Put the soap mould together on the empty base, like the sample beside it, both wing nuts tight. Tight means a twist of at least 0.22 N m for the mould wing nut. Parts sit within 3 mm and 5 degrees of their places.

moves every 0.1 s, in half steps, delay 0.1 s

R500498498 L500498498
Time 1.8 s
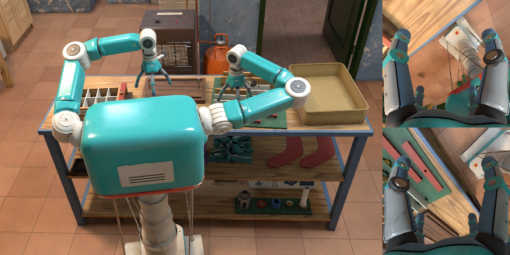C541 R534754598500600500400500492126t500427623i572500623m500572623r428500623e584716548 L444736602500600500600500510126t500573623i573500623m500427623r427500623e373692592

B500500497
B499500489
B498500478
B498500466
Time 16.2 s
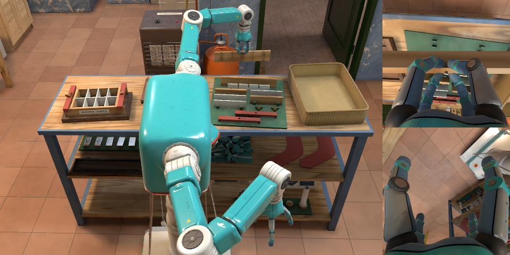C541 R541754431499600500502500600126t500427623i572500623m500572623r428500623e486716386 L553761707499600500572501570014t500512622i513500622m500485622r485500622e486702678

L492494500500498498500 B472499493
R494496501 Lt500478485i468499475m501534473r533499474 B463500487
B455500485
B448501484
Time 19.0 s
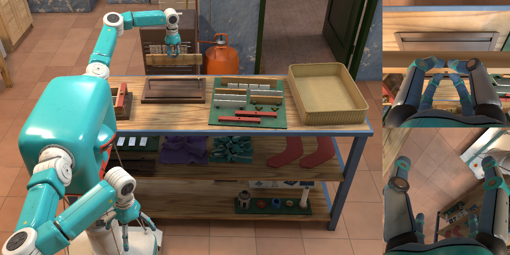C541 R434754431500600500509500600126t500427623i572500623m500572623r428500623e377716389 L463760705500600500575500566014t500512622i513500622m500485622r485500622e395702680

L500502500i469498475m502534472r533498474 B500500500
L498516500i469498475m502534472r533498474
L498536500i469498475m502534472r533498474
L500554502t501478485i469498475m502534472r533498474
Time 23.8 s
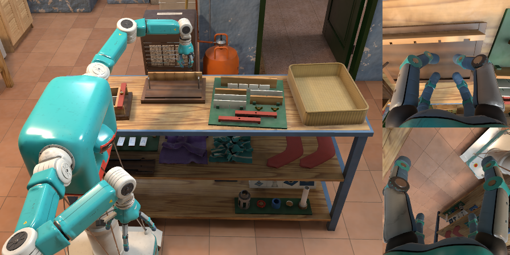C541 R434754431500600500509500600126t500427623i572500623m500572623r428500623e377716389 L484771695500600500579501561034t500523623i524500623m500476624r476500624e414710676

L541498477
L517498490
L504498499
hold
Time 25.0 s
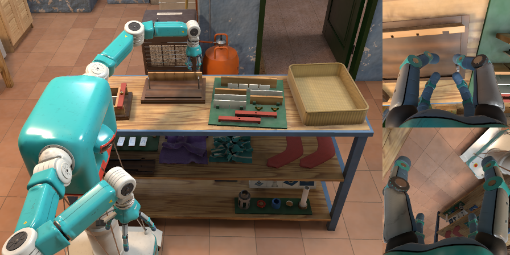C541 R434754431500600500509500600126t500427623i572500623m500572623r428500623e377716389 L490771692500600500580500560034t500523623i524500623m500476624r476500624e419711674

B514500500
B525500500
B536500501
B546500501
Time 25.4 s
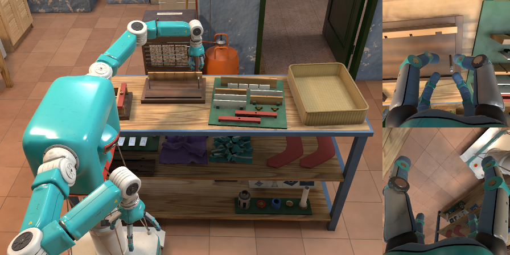C541 R440754430500600500509500600126t500427623i572500623m500572623r428500623e383716389 L495771692500600500580499560034t500523623i524500623m500476624r476500624e425711674

B554500501
B560500502
B564500502
B565500502
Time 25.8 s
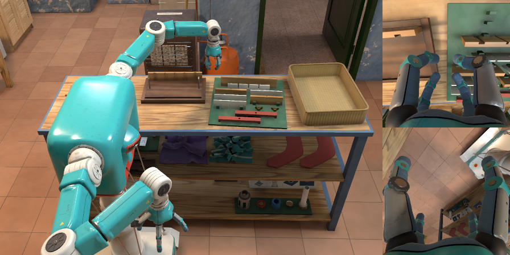C541 R463754429500600500508500600126t500427623i572500623m500572623r428500623e406716387 L518771690500600500580500561034t500523623i524500623m500476624r476500624e448711672

B564500501
B560500501
B554501501
B547501500
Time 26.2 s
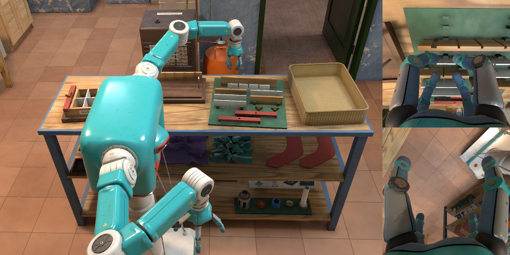C541 R494754427499600500508500600126t500427623i572500623m500572623r428500623e440716385 L548771688500600500579500561034t500523623i524500623m500476624r476500624e479711670

B538501498
B527501496
B514501496
hold
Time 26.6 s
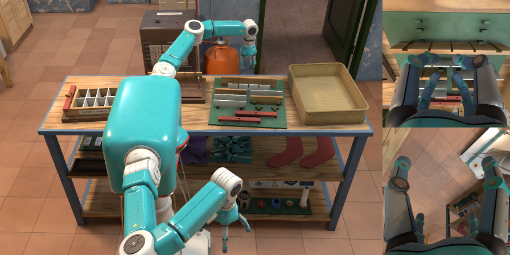C541 R509754426499600500507500600126t500427623i572500623m500572623r428500623e451716384 L561771688500600500579500561034t500523623i524500623m500476624r476500624e490711670

hold
hold
hold
hold
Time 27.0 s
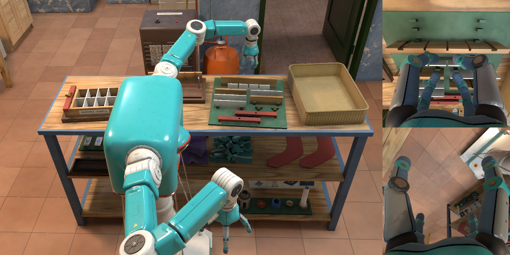C541 R508754426500600500508500600126t500427623i572500623m500572623r428500623e451716384 L563771687500600500579500561034t500523623i524500623m500476624r476500624e492711669

hold
hold
L498520500
L500546500
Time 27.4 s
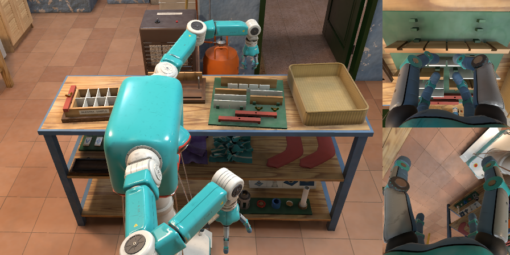C541 R508754426500600500508500600126t500427623i572500623m500572623r428500623e451716384 L563771687500600500579500561034t500523623i524500623m500476624r476500624e492711669

L500566500
L500572500498502500500
L499560498
L498540500
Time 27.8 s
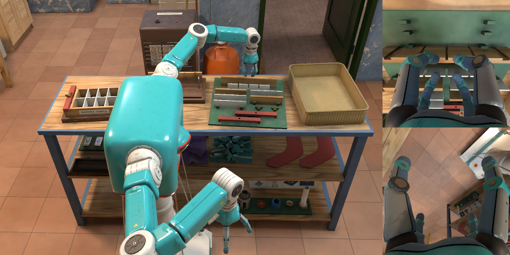C541 R508754426500600500508500600126t500427623i572500623m500572623r428500623e451716384 L563786687500600500580500560034t500523623i524500623m500476624r476500624e494717669

L498518500
hold
hold
hold
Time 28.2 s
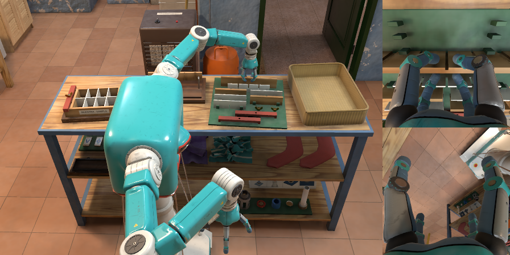C541 R508754426500600500508500600126t500427623i572500623m500572623r428500623e451716384 L563790687500600500580500560034t500523623i524500623m500476624r476500624e494719669

hold
L500496500
L502496499
hold
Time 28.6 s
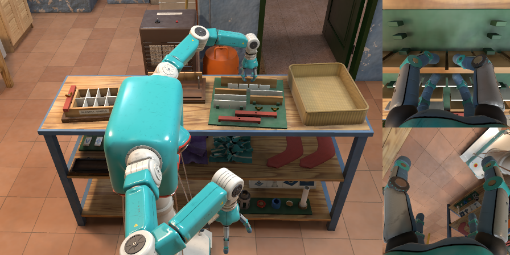C541 R508754426500600500508500600126t500427623i572500623m500572623r428500623e451716384 L563790687500600500580500560034t500523623i524500623m500476624r476500624e495719669

hold
hold
Lt500494500i495500500m500506500r506500500
hold
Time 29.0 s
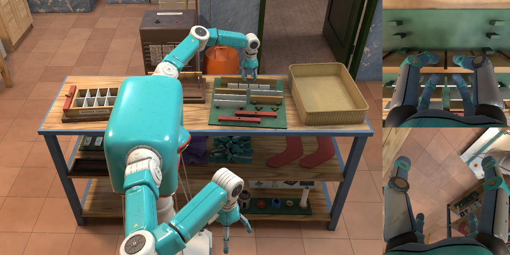C541 R508754426500600500508500600126t500427623i572500623m500572623r428500623e451716384 L563790687500600500580500560034t500523623i524500623m500476624r476500624e495719669

Lt500494500i494500500m500507500r506500500
Lt500494500i494500500m500507500r506500500
Lt500494500i494500500m500507500r506500500
Lt500498499i494500499m500507499r506500499
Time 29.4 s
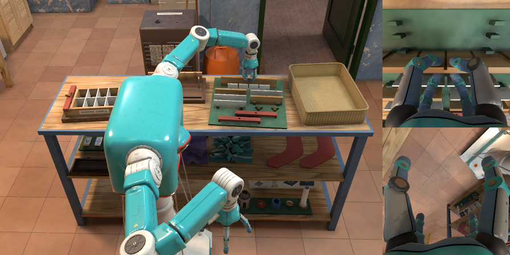C541 R508754426500600500508500600126t500427623i572500623m500572623r428500623e451716384 L563790687500600500580500560019t500516624i517500624m500484625r483500624e495719669

Lt500497499i498500499m500504498r503500499
Lt500488493i484500491m500518490r516500491
Lt500478487i472500481m500529479r529500480
Lt500473481i465500472m500536470r535500471
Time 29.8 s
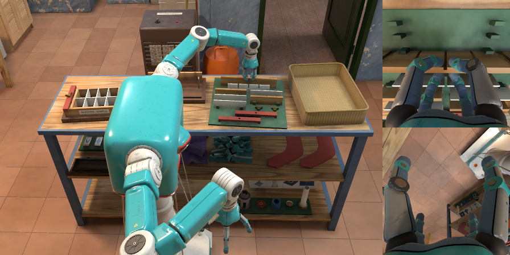C541 R508754426500600500508500600126t500427623i572500623m500572623r428500623e451716384 L563790687500600500580500560015t500514623i515500623m500486624r485500623e495719669

L498488500i467500474m500535472r534500473
L498476500
L500464500t500475483
L498456500
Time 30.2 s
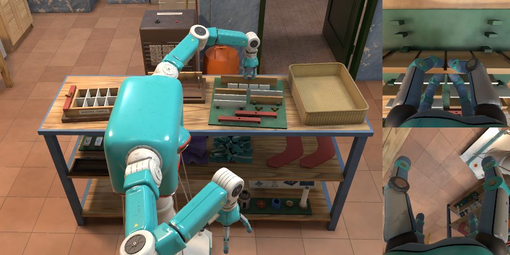C541 R508754426500600500508500600126t500427623i572500623m500572623r428500623e451716384 L563787687500600500580500560013t500513622i514500622m500486623r486500623e494718669

L498442500
L498422500
L490410491
L477412478500498500500
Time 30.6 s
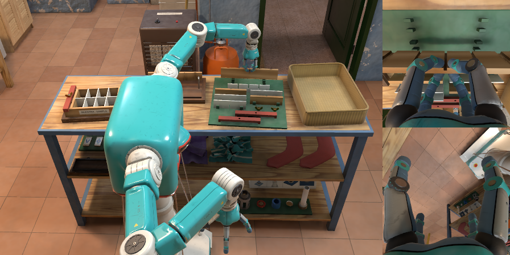C541 R508754426500600500508500600126t500427623i572500623m500572623r428500623e451716384 L563773687500600500580500560013t500513623i514500622m500486623r486500623e493713669

L460428461502496500500
L441454445502496500500
L431476436500496500500
L428490431500494500500
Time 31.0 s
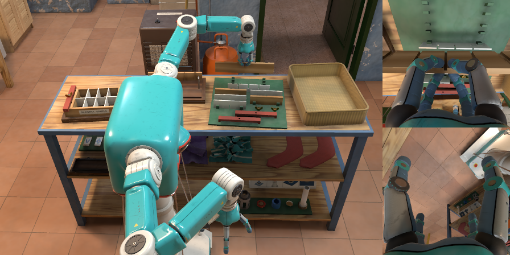C541 R508754426500600500508500600126t500427623i572500623m500572623r428500623e451716384 L553761677500600501578499562013t500513623i514500622m500486623r486500623e482706672

L428496431500494500500
L432498434500494500500
L441498445
L459498459498498501500
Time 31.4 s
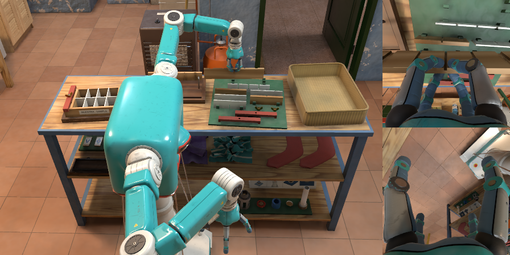C541 R508754426500600500508500600126t500427623i572500623m500572623r428500623e451716384 L536761662501600501575499566013t500513623i514500622m500486623r486500623e465700675

L477496476498498501500
L490496491
hold
hold
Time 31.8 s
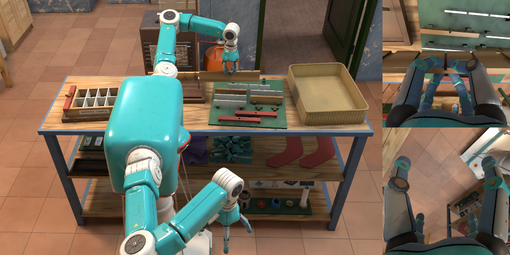C541 R508754426500600500508500600126t500427623i572500623m500572623r428500623e451716384 L533760659500600500575500566013t500513623i514500622m500486623r486500623e463700675

L500498500
hold
hold
L500498500
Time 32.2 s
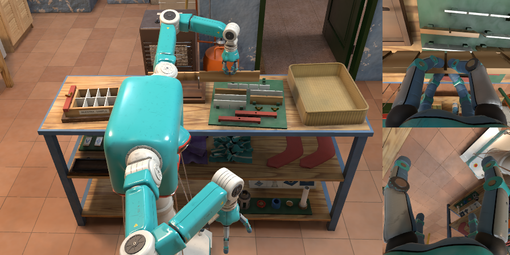C541 R508754426500600500508500600126t500427623i572500623m500572623r428500623e451716384 L533761658500600500575500566013t500513623i514500622m500486623r486500623e463700675

hold
hold
hold
B498500500
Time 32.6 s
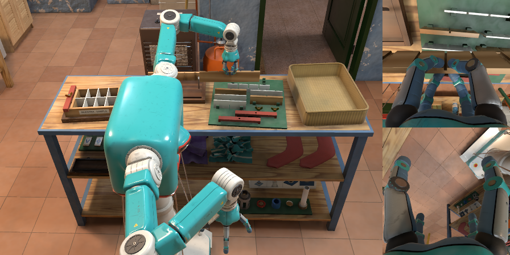C541 R508754426500600500508500600126t500427623i572500623m500572623r428500623e451716384 L534761658500600500575500566013t500513623i514500622m500486623r486500623e463700675

B490500500
B478500500
B466500502
L490494500500500498500 B456499506
